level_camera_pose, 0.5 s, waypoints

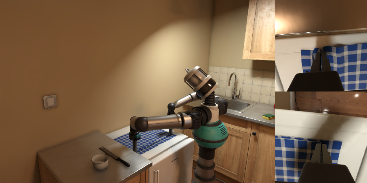R 285 756 1575, 1 100 -1, 69 -1 -73, 2. L -23 763 1288, 0 100 1, -70 -1 72, 2. Camera 779, 0 24 97, 100 0 0
R571689644501600499569499427002 L494691572500600501430499572002

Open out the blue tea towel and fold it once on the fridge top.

R571689644500600499569499427047 L497692570500600500430500572030
